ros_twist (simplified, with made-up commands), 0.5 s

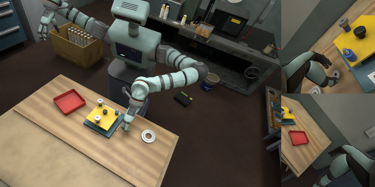R 438 -316 264, 0 0 -100, 100 0 0, 81, tips 13 -10 103, 18 89 104, 3 90 105. L 620 207 63, 0 1 -100, -100 -7 0, 35, tips 13 -15 104, 21 -63 105, 6 -64 105. Base. Camera 1004 312 740, -66 -13 -74, -36 92 16

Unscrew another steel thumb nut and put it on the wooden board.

right_twist: {linear: {x: 0.000, y: 0.001, z: 0.000}, angular: {x: 0.00, y: 0.00, z: 0.00}}
right_gripper: {position: 0.081}
right_thumb: {thumb_x: 0.000, thumb_y: 0.000, thumb_z: 0.000}
right_index: {index_x: 0.000, index_y: 0.000, index_z: 0.000}
right_middle: {middle_x: 0.000, middle_y: 0.000, middle_z: 0.000}
left_twist: {linear: {x: -0.023, y: -0.120, z: 0.138}, angular: {x: -0.01, y: 0.02, z: -1.66}}
left_gripper: {position: 0.035}
left_thumb: {thumb_x: 0.000, thumb_y: 0.000, thumb_z: 0.000}
left_index: {index_x: -0.002, index_y: -0.001, index_z: 0.000}
left_middle: {middle_x: 0.000, middle_y: 0.000, middle_z: 0.000}
cmd_vel: {linear: {x: 0.000, y: 0.000}, angular: {z: 0.000}}
